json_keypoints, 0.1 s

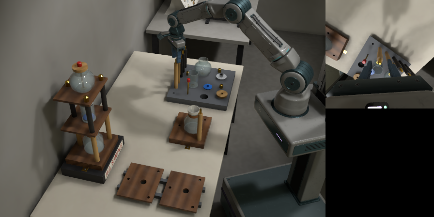R 452 -488 193, 0 0 -100, 16 -99 0, 44. Base. Camera 944 1205 1325, -18 -75 -64, -97 25 -2
{"arm": {"points": [452.2, -487.4, 312.8, 447.0, -455.9, 192.7, 457.1, -519.4, 192.8]}, "base": [0.0, 0.0, 0.000]}

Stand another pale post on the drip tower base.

{"arm": {"points": [452.8, -487.3, 272.2, 447.8, -456.0, 152.1, 457.9, -519.5, 152.3]}, "base": [-0.1, 0.0, 0.000]}
